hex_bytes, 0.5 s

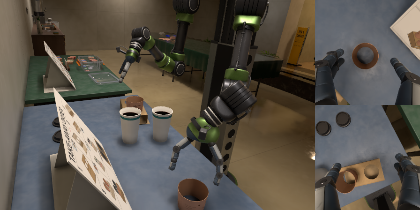R -164 317 1090, -42 91 -4, -10 0 100, 126, tips 0 -72 146, 12 72 146, -12 71 146. L 129 403 483, -15 91 -39, -93 0 36, 109, tips 0 64 145, 12 -62 147, -12 -62 147. Base. Camera 520, 3 39 92, 100 -6 0

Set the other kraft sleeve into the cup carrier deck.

8008008008008008000008008008008008008008008008007E67E6891800800800214800800800800800800800800800800800800
